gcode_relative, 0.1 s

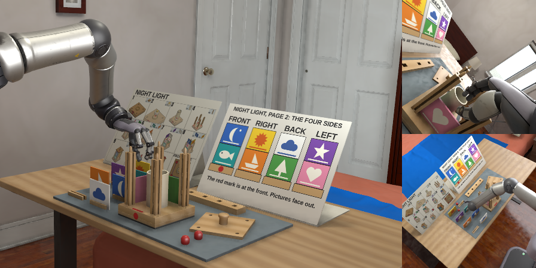R 528 -217 160, -4 -35 -94, -7 -93 35, 21, tips 12 23 105, 20 56 106, 6 57 106, -9 34 55. Base. Camera -650 -1150 526, 83 53 -20, 54 -84 4

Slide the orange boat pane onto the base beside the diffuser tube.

G91 G1 X1.7 Y9.1 Z8.5 A1.8 B0.1 C7.2 S21.1
M100 (middle) 0.0 -1.1 -1.0
M100 (ring) 0.0 -1.0 0.8
